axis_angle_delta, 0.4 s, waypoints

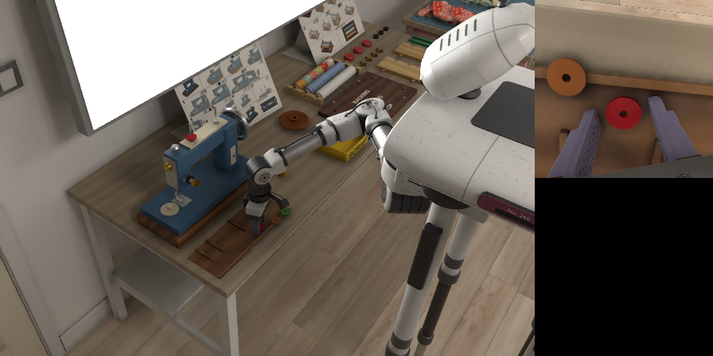R 662 28 12, 1 1 -100, -34 94 0, 46. Base. Camera -81 960 1266, 45 -59 -66, -79 -61 0

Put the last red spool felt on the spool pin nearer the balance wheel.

position: 0.0 0.0 0.0; gripper: 4.1
base: 0.0 0.0 0.0
